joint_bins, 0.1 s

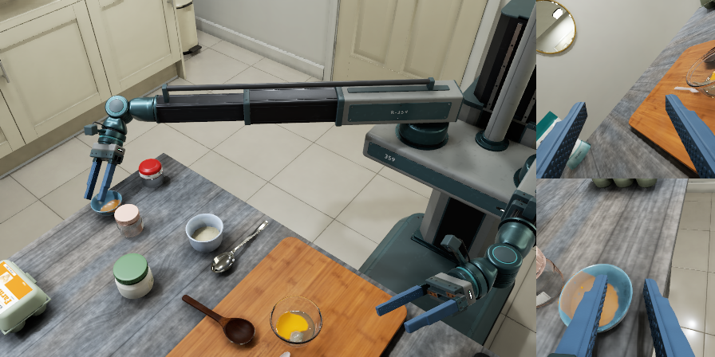R joints 49 225 212 56 -76 116, 784 -718 40, 76 35 -54, 26 -93 -25, 36. L joints 0 3 15 86 -26 55, 684 68 163, 90 -43 -3, -35 -69 -63, 80. Torso joints 462. Camera 1159 169 920, -56 -46 -69, -63 78 -1

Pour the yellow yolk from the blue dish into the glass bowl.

131 127 127 143 126 121 116 128 128 128 128 128 128 255 128
